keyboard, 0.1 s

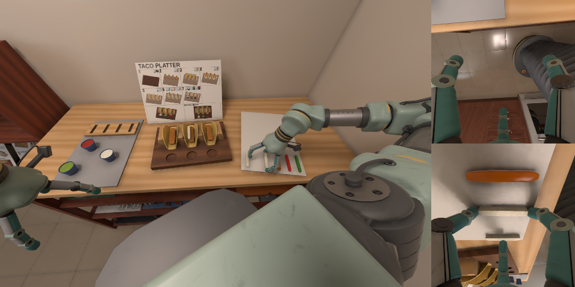R 199 524 350, -25 97 3, -58 -13 -81, 89, tips 0 -55 147, 46 28 147, -41 24 147. L -400 385 111, 0 100 0, 88 0 48, 142, tips 0 82 147, 71 -41 147, -71 -41 147. Base. Head -29 50. Camera 554, 0 77 64, 100 0 0

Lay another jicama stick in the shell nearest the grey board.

R> a2 r8 w1 x15
